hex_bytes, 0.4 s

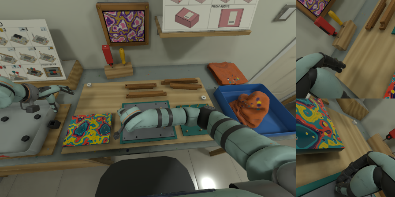R -117 529 237, -2 100 2, -57 -3 82, 2, tips 13 32 105, 18 46 105, 3 47 106. L -367 405 268, 0 100 0, -27 0 -96, 81, tips 13 10 103, 18 -89 104, 3 -90 105. Base. Camera 572, 1 82 58, 100 -1 0

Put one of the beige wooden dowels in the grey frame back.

8007FF821800800800E868017D580C8018318077FF835803800800800800800800000800800800800800800800800800800800800
